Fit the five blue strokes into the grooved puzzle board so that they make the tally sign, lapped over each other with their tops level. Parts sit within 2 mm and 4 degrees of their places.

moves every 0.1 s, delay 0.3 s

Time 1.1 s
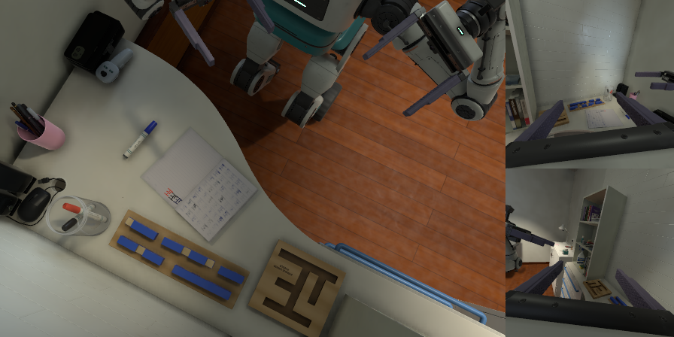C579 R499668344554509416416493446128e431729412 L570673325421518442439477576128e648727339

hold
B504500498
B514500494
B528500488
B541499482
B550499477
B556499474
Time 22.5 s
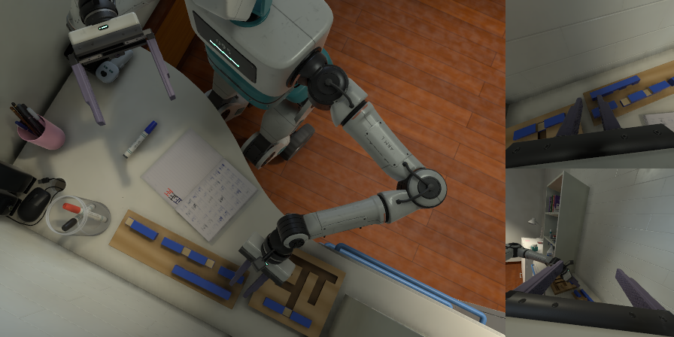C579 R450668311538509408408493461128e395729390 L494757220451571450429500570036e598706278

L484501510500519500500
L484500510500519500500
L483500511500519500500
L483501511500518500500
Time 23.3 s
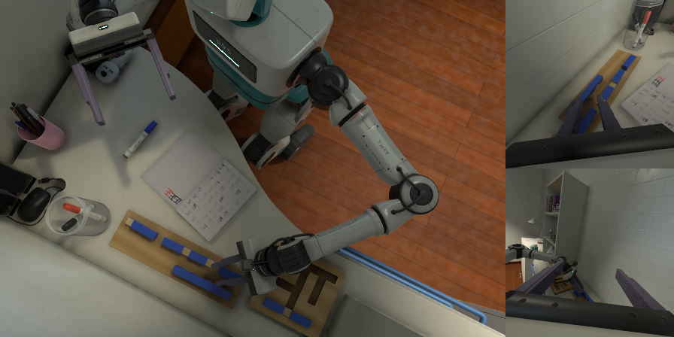C579 R450668311538509408408493461128e395729390 L479757230431571485478500598036e592707273

L484500511499519500500
L484501511499518500500
L485502510500518500500
L485504510500518500500
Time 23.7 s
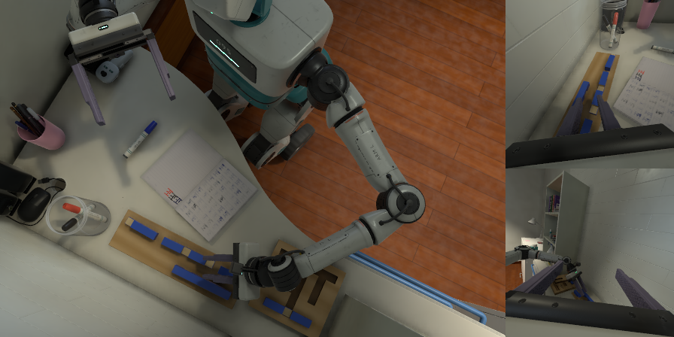C579 R450668311538509408408493461128e395729390 L472757234430571505507500600036e583708268

L486505509500515500500
L489505507500512500500
L492507505500507500500
L494510503500503500500
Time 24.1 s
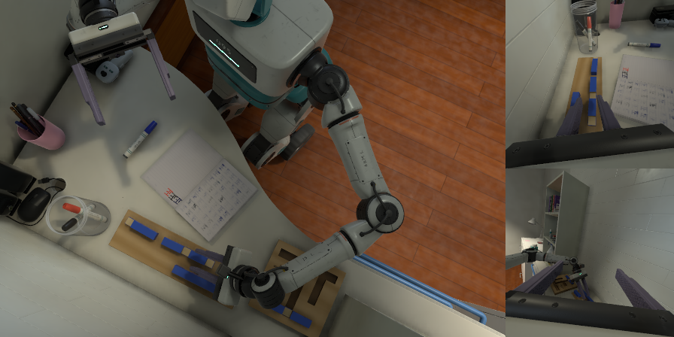C579 R450668311538509408408493461128e395729390 L465759239434571524534500594036e571711264

L498508502
L499504501
L500502500
hold
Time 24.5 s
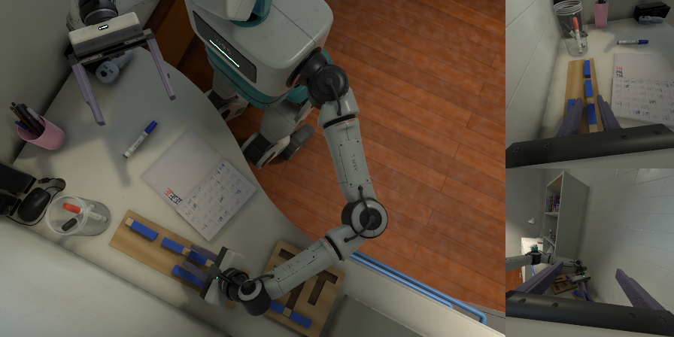C579 R450668311538509408408493461128e395729390 L462762241436571531543500590036e567713262

hold
hold
hold
L500505499
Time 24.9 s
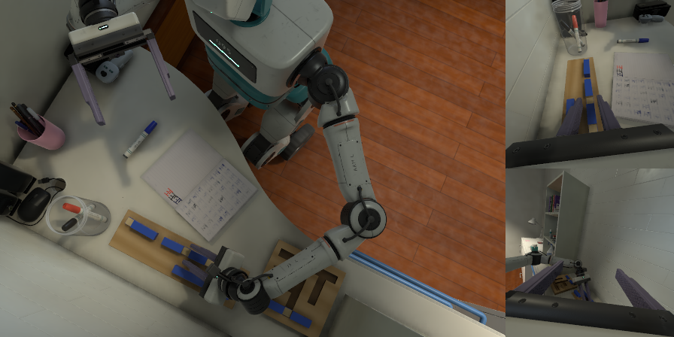C579 R450668311538509408408493461128e395729390 L462763241436571531543500590036e567713263

L500511499
L499514500
L500513500
L500510500
L500506500
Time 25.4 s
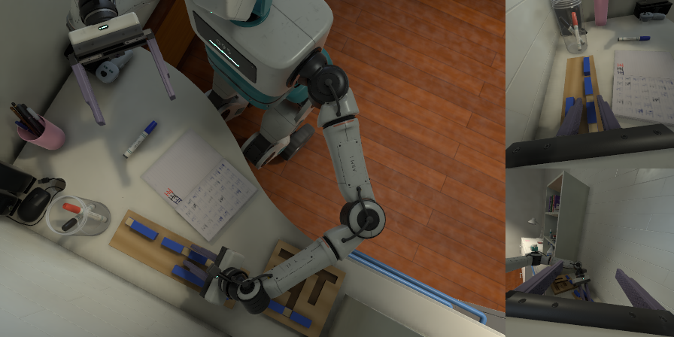C579 R450668311538509408408493461128e395729390 L462767241436571531543500590036e567714263

L500503500
hold
L500500500499500500464
hold
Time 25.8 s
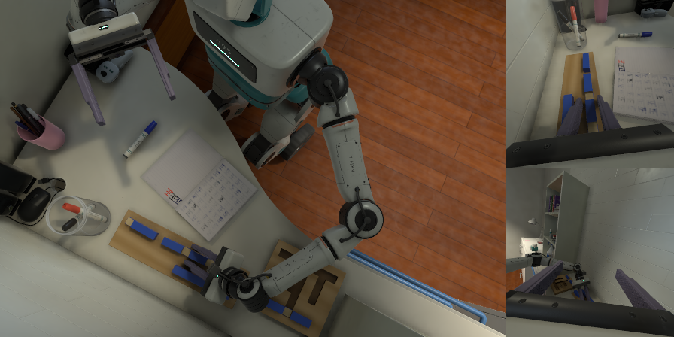C579 R450668311538509408408493461128e395729390 L462770241436571531543500590036e566715263

hold
hold
hold
hold
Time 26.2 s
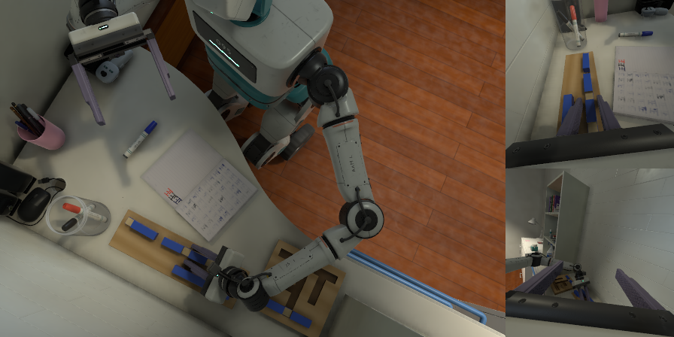C579 R450668311538509408408493461128e395729390 L462770241436571530543500590036e567715263

hold
L500495500
L500489500
L500482500
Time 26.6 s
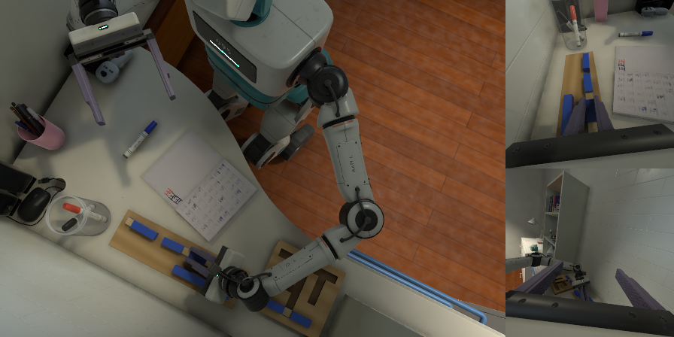C579 R450668311538509408408493461128e395729390 L462770241436571530543500590021e567715263

L500480500
L500487500
L500495500
Le499496499
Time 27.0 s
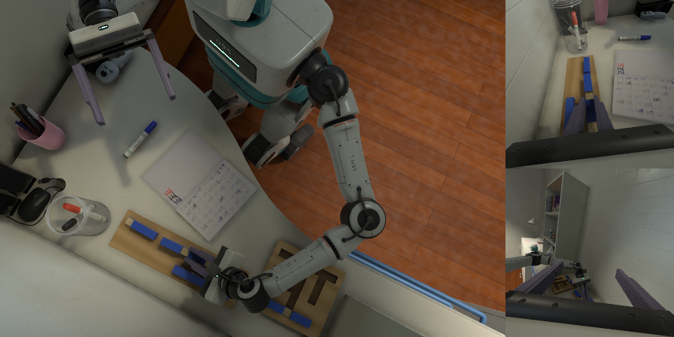C579 R450668311538509408408493461128e395729390 L462763241436571530543500590021e567713263

hold
hold
L507499498501496500500
L515499496501492500500
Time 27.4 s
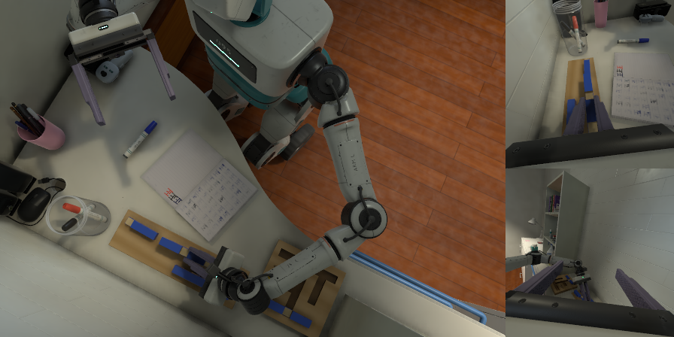C579 R450668311538509408408493461128e395729390 L462762241436571530543500590021e567712262

L522498494500488501500
L527497492500484500500
L529497492500483500500
L529497492500483500500
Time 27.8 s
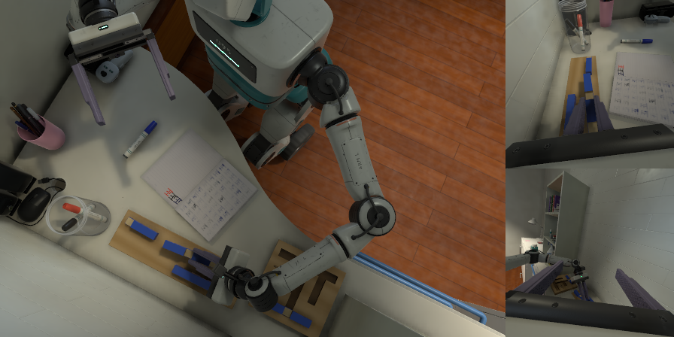C579 R450668311539509408408493461128e395729390 L468761239433571523532500595021e576711265

L529498492501483500500
L529498492501483500500
L529498492500482500500
L529498491500482500500
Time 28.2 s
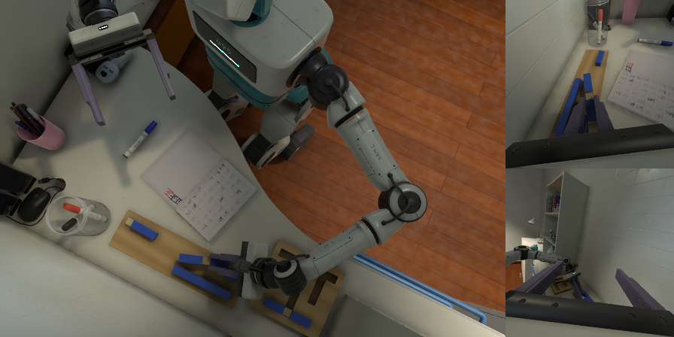C579 R450668311539509408408493461128e395729390 L481760235429571504505500600021e592708273

L529498491500483500500
L529498492500483499500
L529498492500482499500
L530499491500482500500
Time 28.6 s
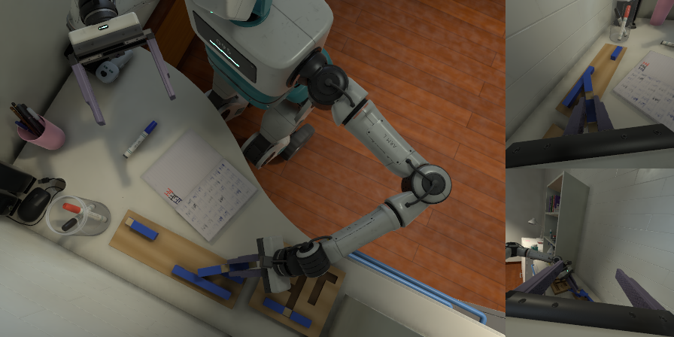C579 R450668311539509408408493461128e395729390 L494759231431570484478500598021e603704283

L530499491500483500500e516497520
L530499492501483500500
L530499492501482500500
L530500492500482500500
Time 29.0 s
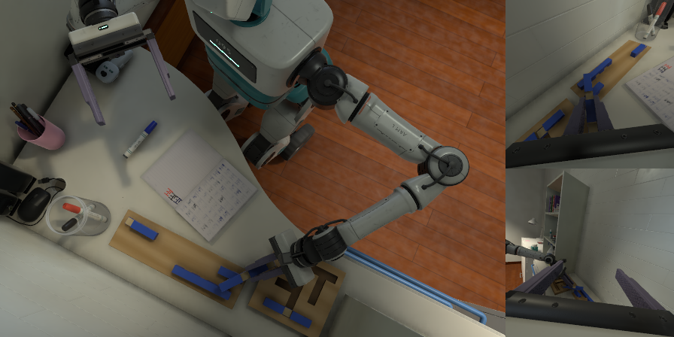C579 R450668311538509408408493461128e395729390 L507758228438571466452500588021e611701292

L530501491500482500500
L530502491500482500500
L530502492500482500500
L529501492500483500500
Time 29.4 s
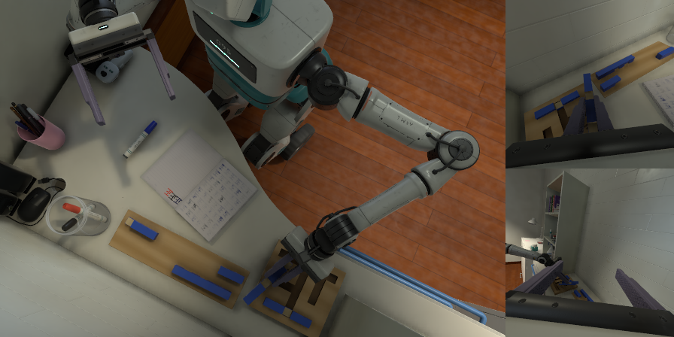C579 R450668311538509408408493461128e395729390 L521758224449571451430500572021e616699299

L525502493500485500500
L520504495500488500500
L515507496500493499500
L510508498500497500500
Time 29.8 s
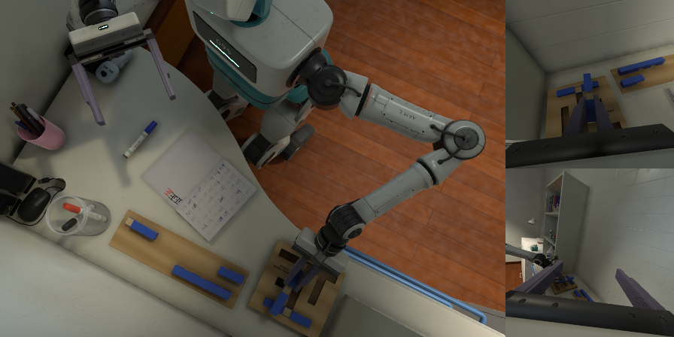C579 R450668311538509408408493461128e395729390 L533759220463571439414500552021e618698304

L505506499500498500500
L501503500
L499502500
hold
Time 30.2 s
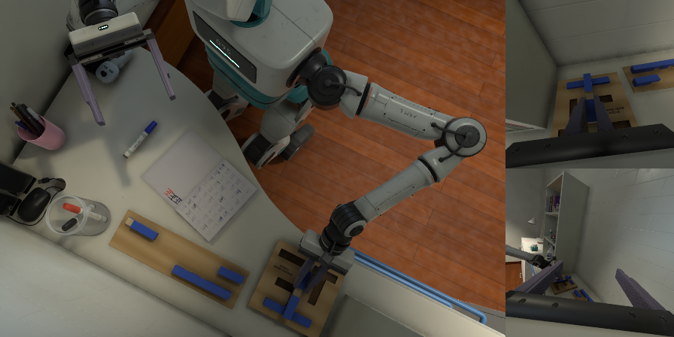C579 R450668311538509408408493461128e395729390 L538762219468571437411500545021e619698305

hold
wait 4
L500502500
L500505500
L500506500
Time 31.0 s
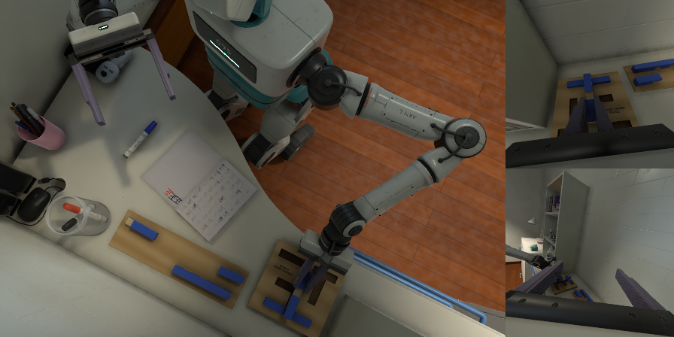C579 R450668311538509408408493461128e395729390 L538763219468571437411500545021e618698305

L500505500e501503500
L500505500e500503499
L500505500e501502500
L500504501
